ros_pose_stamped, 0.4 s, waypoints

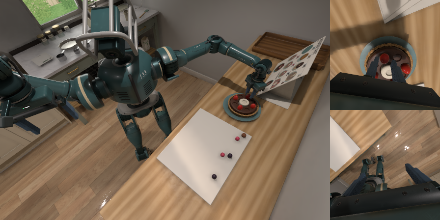R 311 -276 469, 0 0 -100, 0 -100 0, 110. L 291 650 86, 1 0 -100, 99 -12 1, 34. Base. Camera 698 -22 833, -58 16 -80, 40 91 -11
right_pose: {position: {x: 0.3110, y: -0.2764, z: 0.4694}, orientation: {x: -1.000, y: 0.000, z: 0.000, w: 0.000}}
right_gripper: {position: 0.1100}
left_pose: {position: {x: 0.2907, y: 0.6496, z: 0.0860}, orientation: {x: 0.749, y: 0.662, z: 0.001, w: 0.003}}
left_gripper: {position: 0.0340}
base: {forward: 0.0000, left: 0.0000, turn_left: 0.000}

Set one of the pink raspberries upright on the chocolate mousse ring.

right_pose: {position: {x: 0.3108, y: -0.2769, z: 0.4694}, orientation: {x: -1.000, y: 0.000, z: 0.000, w: 0.000}}
left_pose: {position: {x: 0.3381, y: 0.5918, z: 0.1271}, orientation: {x: 0.718, y: 0.696, z: 0.003, w: -0.002}}
left_gripper: {position: 0.0368}
base: {forward: -0.0001, left: 0.0001, turn_left: 0.000}
